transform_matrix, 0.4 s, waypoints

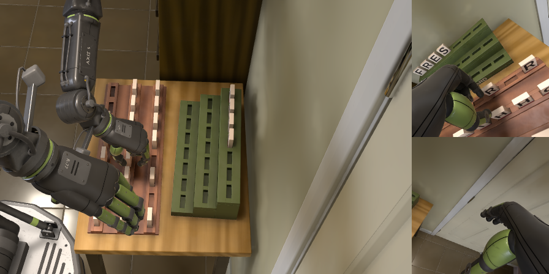R 453 -158 489, 0 0 -100, 100 0 0, 96, tips 15 -12 123, 21 106 124, 4 106 125, -13 107 122, -28 104 102. L 424 146 92, 0 1 -100, -99 -13 0, 13, tips 15 -27 124, 15 -66 125, 6 -44 74, -10 -40 66, -22 -39 60. Base. Camera 614 -509 1235, -2 55 -83, 99 13 6
right matrix: 0.001 1.000 -0.003 0.453 1.000 -0.001 0.001 -0.158 0.001 -0.003 -1.000 0.489; gripper: 0.096; thumb: 0.015 -0.012 0.123; index: 0.021 0.106 0.124; middle: 0.004 0.106 0.125; ring: -0.013 0.107 0.122; little: -0.028 0.104 0.102
left matrix: 0.125 -0.992 0.002 0.424 -0.992 -0.125 0.006 0.146 -0.006 -0.003 -1.000 0.092; gripper: 0.013; thumb: 0.015 -0.027 0.124; index: 0.015 -0.066 0.125; middle: 0.006 -0.044 0.074; ring: -0.010 -0.040 0.066; little: -0.022 -0.039 0.060
base: 0.000 0.000 0.000

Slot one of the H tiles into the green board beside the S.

right matrix: 0.001 1.000 -0.002 0.454 1.000 -0.001 0.000 -0.158 0.000 -0.002 -1.000 0.489
left matrix: 0.124 -0.992 0.000 0.410 -0.992 -0.124 0.006 0.141 -0.006 0.000 -1.000 0.073; middle: 0.006 -0.043 0.074; ring: -0.010 -0.041 0.066
